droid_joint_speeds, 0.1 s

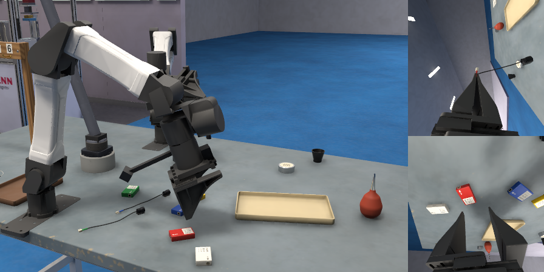R joints 7 11 107 44 84 -26, 410 -256 55, 29 15 -94, -55 84 -4, 52. L joints 66 -38 159 -32 152 67, 297 89 219, 100 -7 0, 3 40 -92, 1. Camera 794 -1046 479, -38 88 -29, 92 40 0

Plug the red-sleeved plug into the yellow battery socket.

[0.65, 0.00, 0.00, 0.01, 0.55, 1.48, 0.31, 0.00, 0.00, 0.00, 0.00, 0.00, 0.00, 1.00]
